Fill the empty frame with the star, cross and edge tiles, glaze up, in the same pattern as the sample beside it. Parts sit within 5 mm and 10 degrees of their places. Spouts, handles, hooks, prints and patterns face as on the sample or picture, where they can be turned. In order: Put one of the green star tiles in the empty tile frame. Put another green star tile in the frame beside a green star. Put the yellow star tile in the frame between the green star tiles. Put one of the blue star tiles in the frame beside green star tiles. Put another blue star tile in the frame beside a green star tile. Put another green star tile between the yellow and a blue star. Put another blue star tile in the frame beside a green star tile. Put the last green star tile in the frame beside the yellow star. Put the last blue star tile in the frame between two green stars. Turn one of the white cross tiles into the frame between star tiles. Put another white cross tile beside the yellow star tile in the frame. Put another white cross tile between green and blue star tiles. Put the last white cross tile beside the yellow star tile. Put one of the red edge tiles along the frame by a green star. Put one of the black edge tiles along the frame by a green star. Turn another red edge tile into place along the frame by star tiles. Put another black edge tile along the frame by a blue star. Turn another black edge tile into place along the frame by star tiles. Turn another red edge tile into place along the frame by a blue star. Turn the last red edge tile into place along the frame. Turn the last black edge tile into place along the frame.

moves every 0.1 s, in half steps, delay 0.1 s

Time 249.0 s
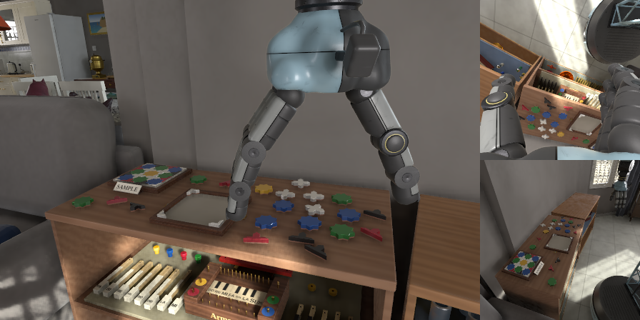C518 R522534333500600500400500502152t500408676i530590678m500590678r470590678e493355356

hold
Ri500503499r500503499
Ri500513494r500513494
Ri500520490r500520490
Ri500528482r500528482
Ri500522485r500522485
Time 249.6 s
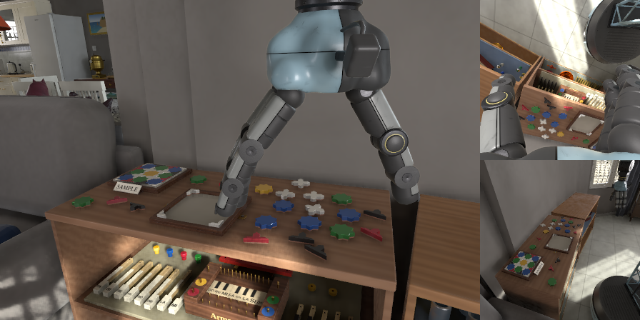C518 R522534333500600500400500502152t500408676i530609669m500590678r470609669e493355356

Ri500515489r500515489
Ri500508494r500508494
hold
hold
B505500500
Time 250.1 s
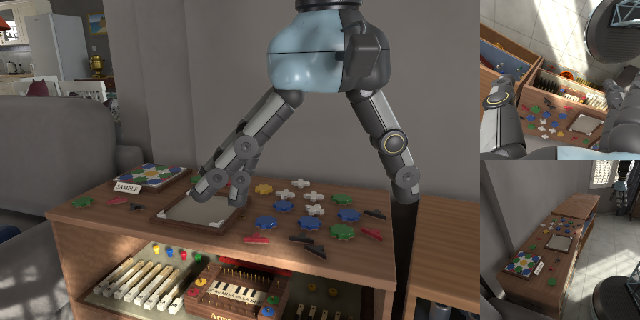C518 R522534333500600500400500502152t500407676i530624658m500590678r470624658e493355356

B518500500
B531500500
B536500500
B529500500
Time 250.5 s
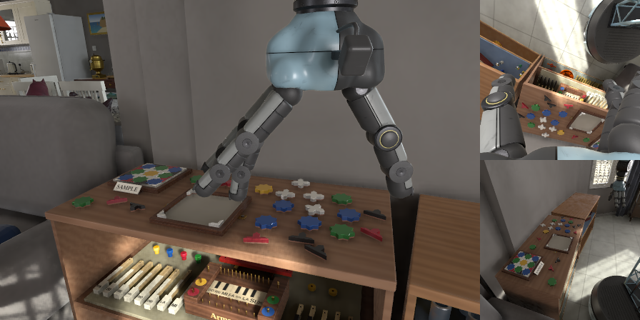C518 R522534344500600500400500502152t500407676i530623658m500590678r470623658e493355366

hold
hold
hold
hold
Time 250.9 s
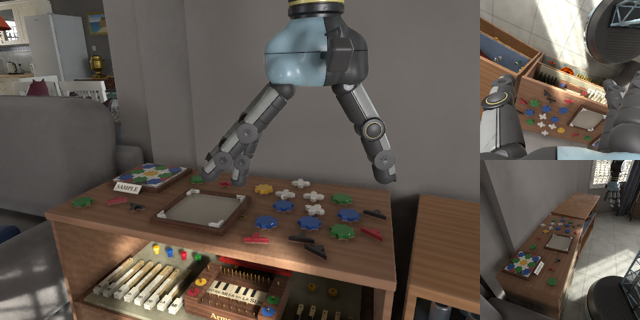C518 R522534346500600500400500502152t500407676i530623658m500590678r470623658e493355370

hold
hold
hold
hold
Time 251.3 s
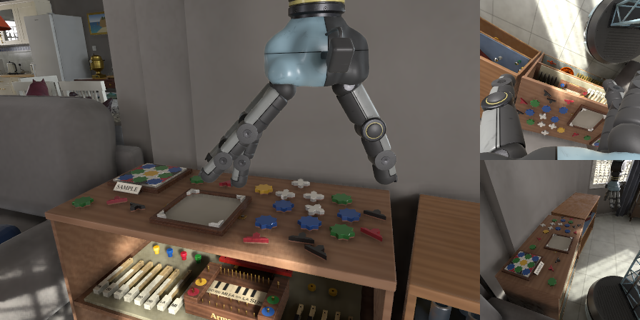C518 R522534347500600500400500502152t500407676i530623658m500590678r470623658e493355370

R502500502
R506498504500500498500
R510498505500500496500
R516496507500500494500e498498500
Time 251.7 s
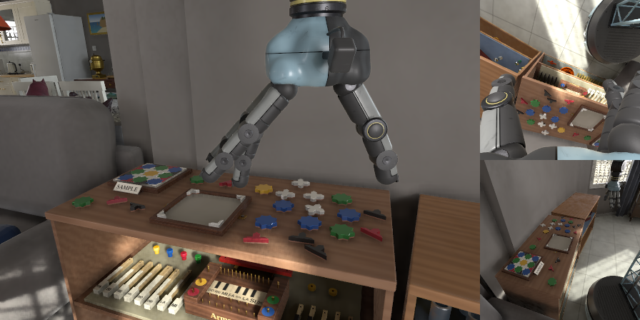C518 R523534347501600500400501502152t500407676i530623658m500590678r470623658e493355370

R523496511500500494500e498498504
R527494512499500492500e498498504
R531494514499500490500e498496502
R537492516499500488500e496494502
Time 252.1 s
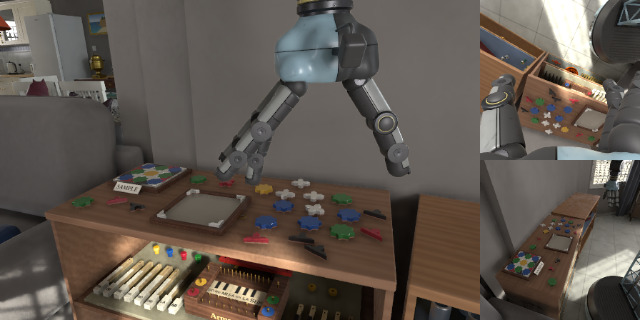C518 R528533349505600499400505502152t500407676i530623658m500590678r470623658e492354371

R543490517499500486500e496494500
R545486519499500486500
R547484519497502486500e496492498
R549482517497502486500e496492500
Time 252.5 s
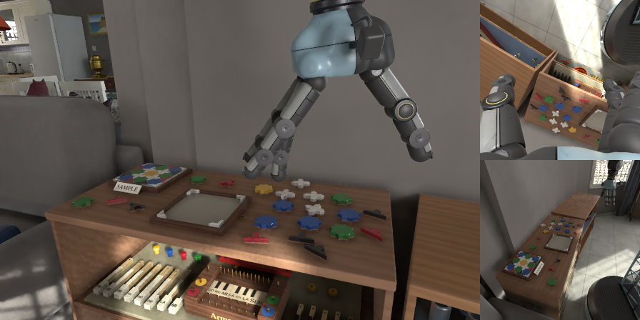C518 R537531353515599498401515502152t500407676i530623658m500590678r470623658e491353371

R549482521495502486500e496492502
R549478521495502486500e496490498
R549476519495504486500e494490498
R545474517495504486500
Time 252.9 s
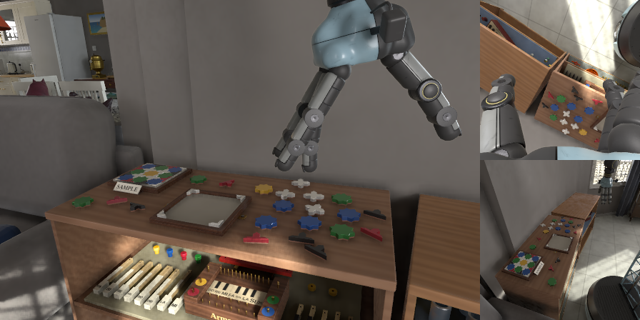C518 R548527356524597495403524503152t500407676i530623658m500590678r470623658e490352373

R545474519493504488500
R542472521493504490500e492490507
R536474526493506492500e496490500
R536468524491508493500e496486494
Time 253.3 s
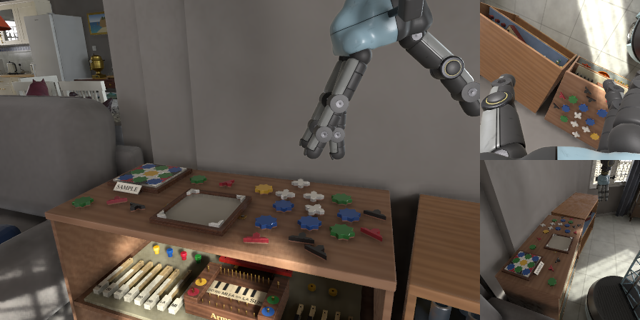C518 R556522360531595490405531505152t500407676i530623658m500590678r470623658e489350373

R532468524492508495500e490488507
R520472527494506498500e491492511
R514476529496506500500e491492513
R510476527496506502500e491490511
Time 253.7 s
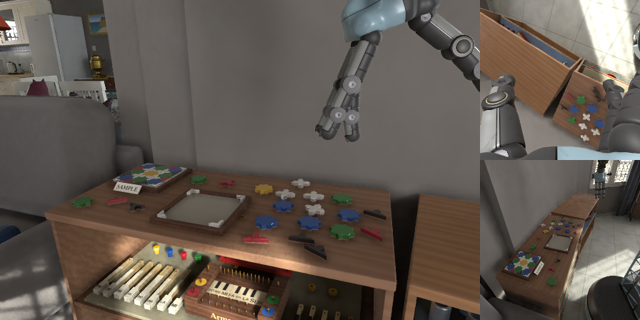C518 R562516365532593484406534508152t500407676i530623658m500590678r470623658e488347374

R504478530498506504500e493492509
R498478536499506508500e492492507
R493480539501506508500e492492505
R491480541503504510500e492492505
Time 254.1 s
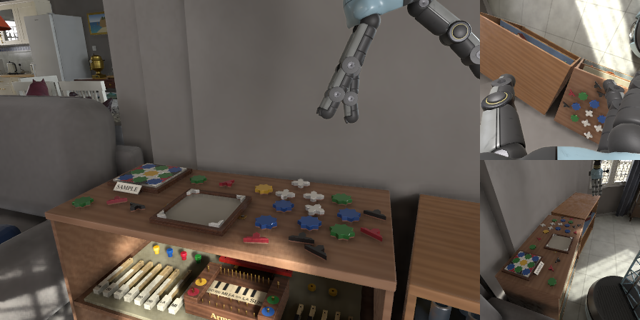C518 R562511371528594481405530512152t500407676i530623658m500590678r470623658e486345375

R489482543503504512500e492492505
R485482545505504512500e494492502
R483484547505502512500e494492502
R481482547507500514500e494492502
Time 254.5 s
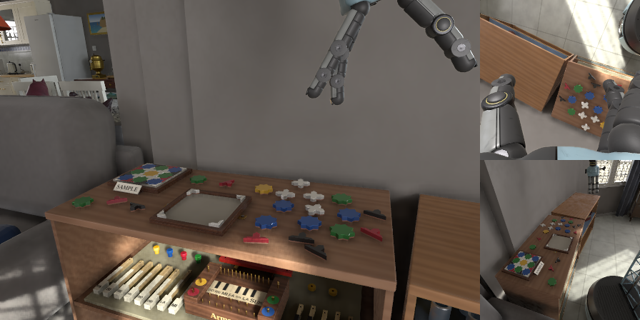C518 R559508381520596483404523515152t500407676i530623658m500590678r470623658e484344376

R481484549509500513500e496494500
R483484549509500511500e496494500
R481484547509500511500e496494500
R481484545509500511500e496494500
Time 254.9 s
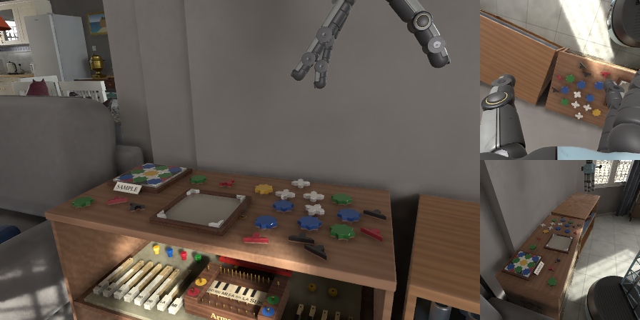C518 R556505391511599488402513516152t500407676i530623658m500590678r470623658e483342377

R483484543509500509500e496494498
R485484541509498509500e498496498
R486486537509498509500e498496498
R488488533509498507500e498496500
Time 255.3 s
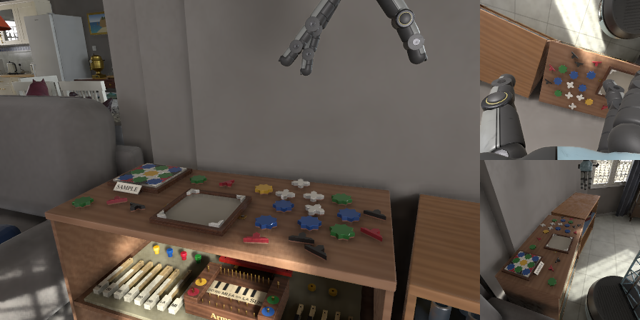C518 R552501400504600494401505516152t500407676i530623658m500590678r470623658e482341377

R490490527508498505500e498498500
R491492523506498504500
R493494516504500504500
hold
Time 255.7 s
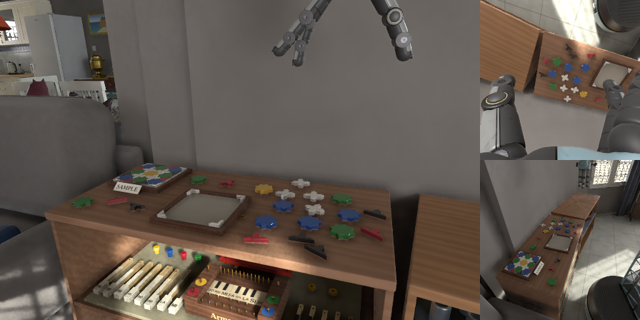C518 R550499406501600499401501515152t500407676i530623658m500590678r470623658e482341377

R498498502
hold
hold
hold
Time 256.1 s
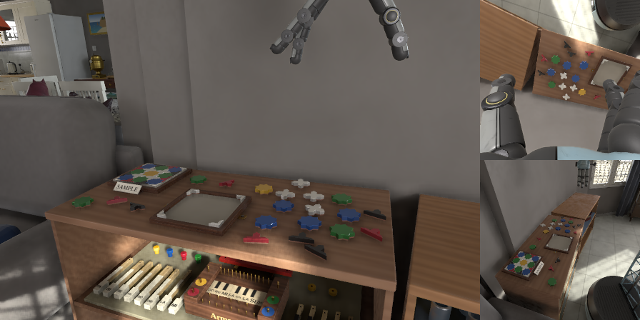C518 R550499406500600500401500516152t500407676i530623658m500590678r470623658e482340377

R509500521t500501500
R519500545500498500500t500504500m500496500
R526502562t500507500m500493500
R528502562t500510500m500490500
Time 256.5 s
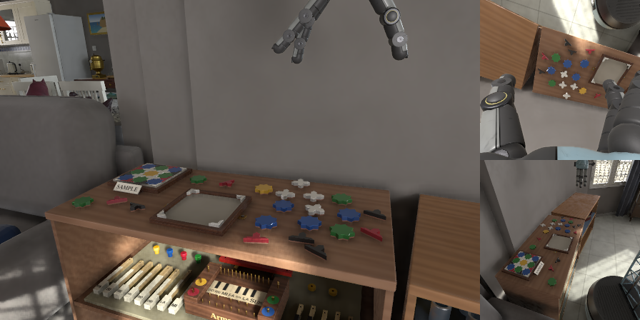C518 R552499412500600500401500515152t500410676i530623658m500588678r470623658e483344381

R523500551t500511500m500490500
R517498539502500500500t500510499m500489499
R507500522t500508499m500489499
Rt500506499m500490499
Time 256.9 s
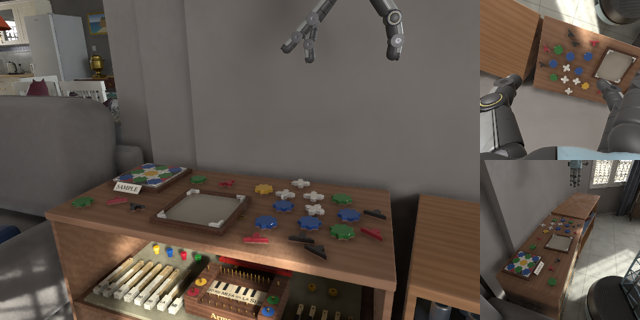C518 R557499422500600500401500515128t500422676i530623658m500574678r470623658e484349385

Rt500506500m500490500
Rt500506500m500489500
Rt500508500m500488500
Rt500509500m500488500
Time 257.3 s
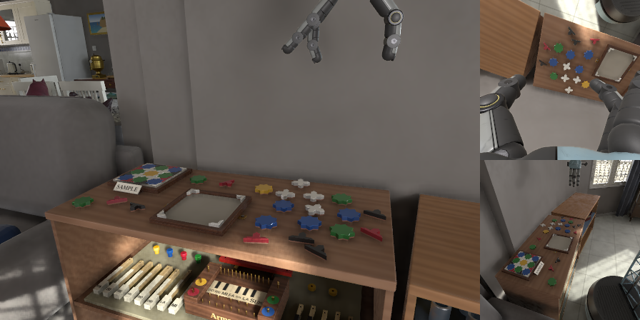C518 R557499422500600500401500515109t500429676i530623658m500562678r470623658e484348384

Rt500509500m500489500
Rt500509500m500489500
Rt500509500m500488500
Rt500509500m500488500
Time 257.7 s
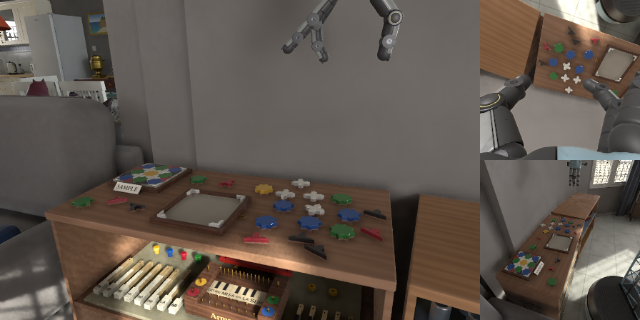C518 R557499422500600500401500515087t500438676i530623658m500548678r470623658e484348384

Rt500509500m500488500
R500506500t500509500m500488500
R500514500t500509500m500489500e497514508
R500524500t500511500m500496500e495524508
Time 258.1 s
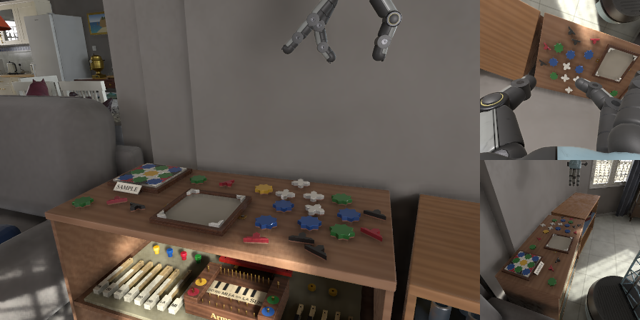C518 R557500422500600500401500515063t500448676i530623658m500534678r470623658e484350385

R498530500t500512500m500496500e496532502
R498534500t500512500e498536500
R500542498t500512500e500542500
R500550500t500504500e502548502
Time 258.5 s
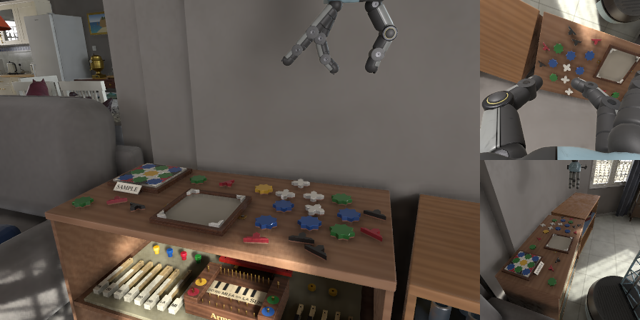C518 R557508422500600500401500515044t500462676i530623658m500529678r470623658e483357385

R500554500t500507498i500499500m500487497r500499500e504550502
R500548500t500517495i500496503m500473490r500496503e502546500
R500544500t500503500i500502498m500501501r500502498e500544500
R498542500t500502500m500504502e500544500
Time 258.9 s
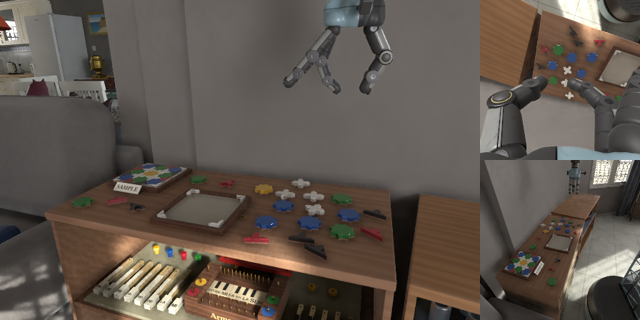C518 R557518422500600500401500515018t500471674i530618663m500513673r470618663e484367386

R498542500t500497502i500505496m500517505r500505496e500544500
R500542500i500505496r500505496e500544500
R500544500t500499501i500505496m500506501r500505496e500546500
R500546500i500503497r500503497e500546500
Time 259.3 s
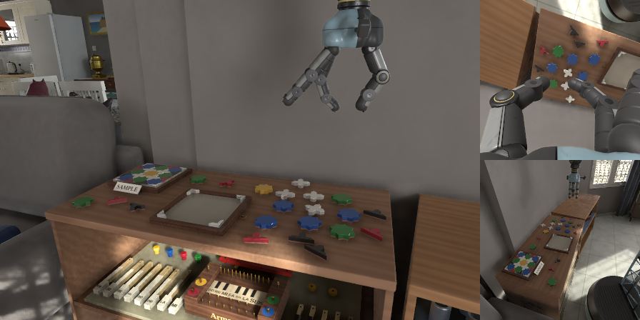C518 R557527422500600500401500515034t500470675i530622660m500527677r470622660e484376386

R500546500e500546500
R500544500e500544500
R500542500e500542500
R498540500e500540500
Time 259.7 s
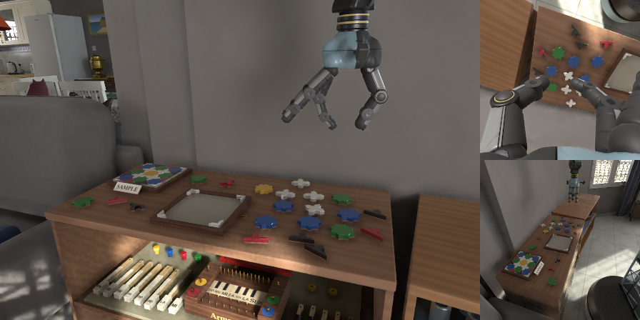C518 R557537422500600500401500515035t500469676i530624657m500528678r470624657e484386386

R498540500e500540500
R500540500e500540500
R500540500e500540500
R500540500e500540500
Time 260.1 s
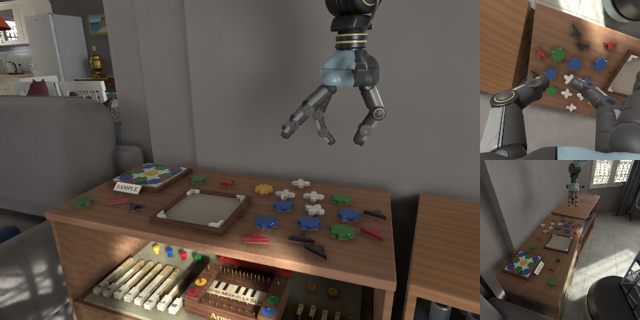C518 R557546422500600500401500515035t500469676i530624657m500528678r470624657e484394386

R500540500e500540500
R500538500e500540500
R500538500e500540500
R498538498e498540500
